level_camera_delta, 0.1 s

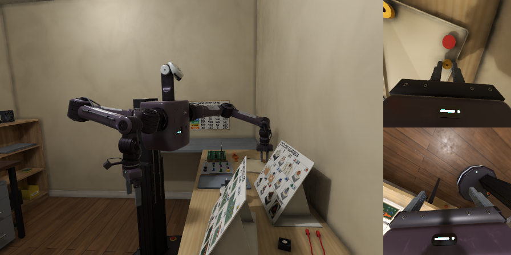R -241 399 850, 0 100 0, -51 0 86, 110. L 521 513 1631, 0 100 0, 99 0 -14, 24. Base. Camera 545, 0 15 99, 100 3 0

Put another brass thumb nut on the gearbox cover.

R500500500 L495462493500499500476 B500500500
